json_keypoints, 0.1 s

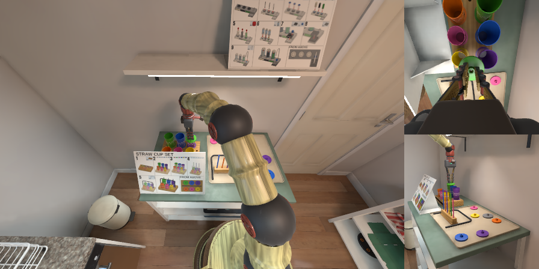R 657 273 230, 0 -1 -100, 100 -4 0, 15. Base. Camera 58 195 916, 67 0 -75, 1 -100 0
{"arm": {"points": [657.8, 274.7, 350.0, 639.7, 273.8, 230.1, 675.1, 272.3, 230.0]}, "base": [0.0, 0.0, 0.000]}

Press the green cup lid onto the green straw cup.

{"arm": {"points": [651.0, 333.3, 349.0, 640.3, 332.9, 229.1, 660.3, 332.1, 229.0]}, "base": [0.1, 0.2, 0.000]}
